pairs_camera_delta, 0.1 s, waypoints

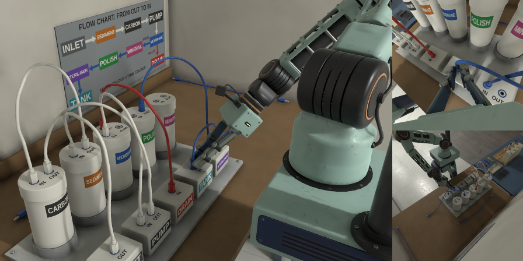R 8 72 1000, -67 72 19, -27 -47 84, 14. Base. Camera 626, 1 -88 -48

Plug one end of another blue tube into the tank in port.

position x=+0 y=+0 z=+0 rotation rx=-0.1 ry=-0.2 rz=+0.1 grip=-14 | base forward=+0 left=+0 turn_left=+0.0
